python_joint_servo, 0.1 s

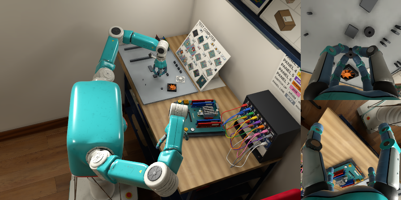R joints 124 66 -81 113 -54 93 149, 367 -176 242, 0 -1 -100, -24 97 -1, 126, tips 0 -73 123, 72 0 123, 0 72 123, -72 0 123. L joints 68 98 -65 104 -79 82 111, 415 493 57, 0 0 -100, 3 100 0, 15, tips 0 14 122, 14 0 123, 0 -15 123, -14 0 123. Torso joints 311. Base. Camera 120 -891 1326, 12 67 -73, 99 -12 5
right.servo_j([2.158, 1.158, -1.422, 1.974, -0.950, 1.623, 2.608])
right.gripper.move(0.126)
right.move_thumb(0.000, -0.073, 0.123)
right.move_index(0.072, 0.000, 0.123)
right.move_middle(0.000, 0.072, 0.123)
right.move_ring(-0.072, 0.000, 0.123)
left.servo_j([1.183, 1.716, -1.137, 1.811, -1.371, 1.437, 1.931])
left.gripper.move(0.015)
left.move_thumb(0.000, 0.014, 0.122)
left.move_index(0.014, 0.000, 0.123)
left.move_middle(0.000, -0.015, 0.123)
left.move_ring(-0.014, 0.000, 0.123)
torso.move(0.311)
base.move(0.000, 0.000, 0.000)

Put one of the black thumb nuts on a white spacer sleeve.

right.servo_j([2.158, 1.159, -1.422, 1.975, -0.950, 1.623, 2.608])
left.servo_j([1.182, 1.716, -1.137, 1.812, -1.372, 1.437, 1.931])
left.gripper.move(0.000)
left.move_thumb(0.000, 0.001, 0.116)
left.move_index(-0.003, 0.000, 0.113)
left.move_middle(0.000, 0.004, 0.112)
left.move_ring(0.004, 0.000, 0.112)
base.move(0.000, 0.000, -0.008)
